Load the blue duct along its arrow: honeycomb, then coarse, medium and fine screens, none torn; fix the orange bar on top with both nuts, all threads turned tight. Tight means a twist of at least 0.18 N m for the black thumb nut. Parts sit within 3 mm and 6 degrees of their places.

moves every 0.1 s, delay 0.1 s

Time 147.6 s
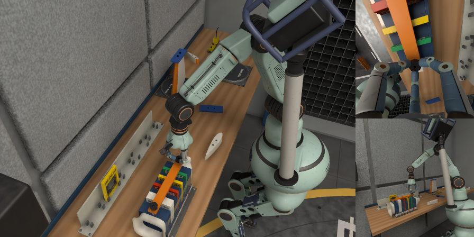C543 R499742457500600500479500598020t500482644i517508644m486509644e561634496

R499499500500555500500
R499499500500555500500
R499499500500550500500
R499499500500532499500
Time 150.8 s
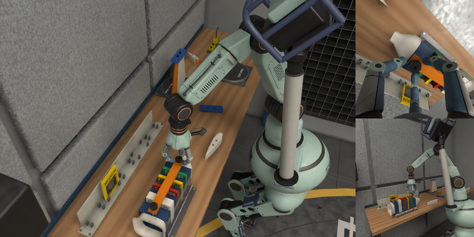C543 R499742457501600500485500401040t500472647i524514646m476514646e561634496

R500500500500449501500
R500500500500449500500
R500500499500449500500
R500500499500449500500
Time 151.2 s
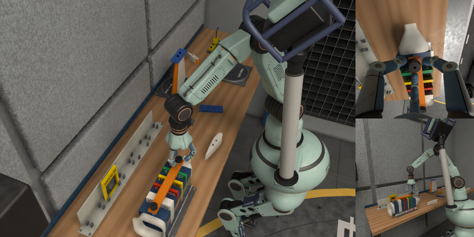C543 R499742457501600501566500425040t500472647i524514646m476514646e561634496

R500500500499449500500
R500500500499449500500
R500500500500449501500
R500500499500448501500
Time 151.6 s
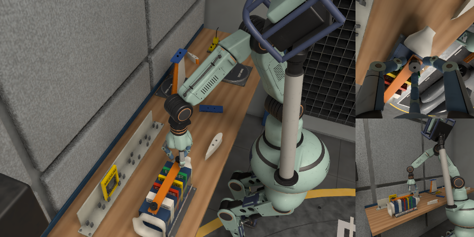C543 R499742457500600501600500492040t500472647i524514646m476514646e561634496

R501500500499452500500
R500500500500471500500
R500500500500490500500
hold
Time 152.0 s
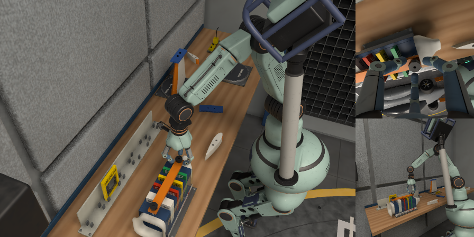C543 R499742457500600501593500537040t500472647i524514646m476514646e561634496

hold
Rt500506500i495497500m505497500
Rt500504499i497498499m503498499
R500500500500501500500t500514494i483490492m517490492
R500500500500503500500t500505500i496498500m504498500
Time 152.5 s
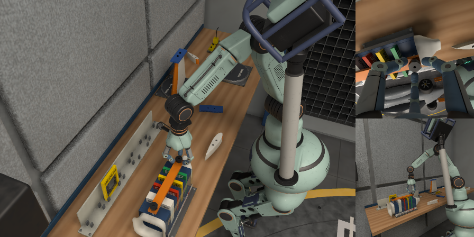C543 R499742457500600500593500537031t500476646i520512646m479512646e561634496

R500500500500509500500t500501502i504502502m500500502
R500500500500517500500t500507497i489494495m509495496
R500501500500532500500t500520488i473485482m525485482
R500500500501546500500t500522486i471483479m527484479
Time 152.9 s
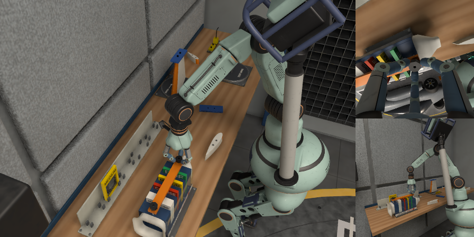C543 R499742457500600500597500524024t500480646i518510645m483510645e561634496

R499499500501552500500t500520488i474485482m525485482
R499499501500553500500t500523486i472483479m527483479
R500499501500554500500t500525485i469481475m530481476
R500499501501554500500t500526483i468480472m531480473
